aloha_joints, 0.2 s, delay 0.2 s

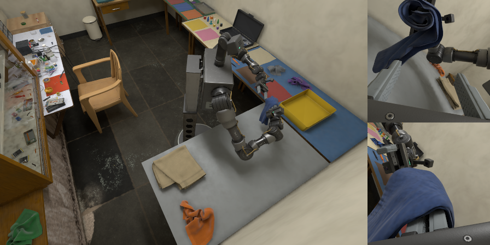R joints 30 29 -24 106 -51 19 172, 506 -52 1031, 11 99 7, 56 -12 82, 4. L joints 54 45 -76 106 -15 36 -88, 455 51 993, -12 -99 0, -80 10 59, 77. Torso joints 732. Base. Camera -115 -977 2038, -3 56 -83, 100 7 1
[0.939, 0.788, -1.331, 1.846, -0.267, 0.620, -1.535, 0.70, 0.524, 0.498, -0.424, 1.844, -0.898, 0.334, 3.010, 0.04, 0.732, 0.000, 0.000, 0.000]

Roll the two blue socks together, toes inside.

[0.905, 0.773, -1.296, 1.797, -0.313, 0.650, -1.264, 0.70, 0.523, 0.497, -0.424, 1.844, -0.898, 0.335, 3.011, 0.04, 0.732, 0.000, 0.000, 0.000]
